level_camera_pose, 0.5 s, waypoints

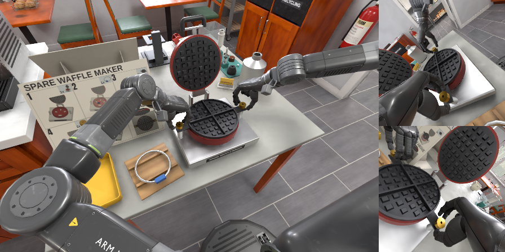R 219 492 524, 1 100 -1, -74 1 67, 33, tips 15 23 124, 24 71 126, 6 71 125, -10 40 66, -21 39 60. L -36 491 416, 0 100 0, -86 0 -51, 33, tips 15 -22 125, 24 -70 125, 6 -70 125, -10 -40 66, -22 -39 60. Base. Camera 1394, 0 77 64, 100 0 0
R555623381501600499426501567033t500500500i500500500m500500500r500500500l500500500 L491623354500600500414500449033t500500500i500500500m500500500r500500500l500500500 B500500500

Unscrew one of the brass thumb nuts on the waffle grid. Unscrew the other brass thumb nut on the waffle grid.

R555623381500600500523500597034l501500498 L491623354499600500414499551033
